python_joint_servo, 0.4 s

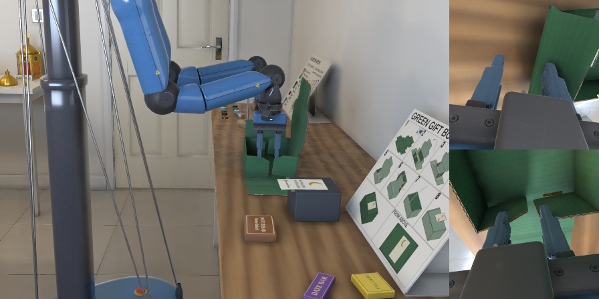R joints -12 9 95 0 -105 -70, 478 -129 878, 0 0 -100, 99 -14 0, 40. L joints 7 12 89 23 -97 -9, 525 181 882, 10 -38 -92, -12 -92 37, 49. Torso joints 745. Base. Camera 170 -1616 1304, 11 96 -27, 99 -11 2
right.servo_j([-0.211, 0.157, 1.665, 0.002, -1.826, -1.217])
right.gripper.move(0.040)
left.servo_j([0.116, 0.204, 1.560, 0.405, -1.695, -0.154])
left.gripper.move(0.049)
torso.move(0.745)
base.move(0.000, 0.000, 0.000)

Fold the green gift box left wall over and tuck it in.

right.servo_j([-0.209, 0.152, 1.634, 0.003, -1.787, -1.218])
left.servo_j([0.133, 0.212, 1.540, 0.425, -1.688, -0.171])
left.gripper.move(0.051)
torso.move(0.744)
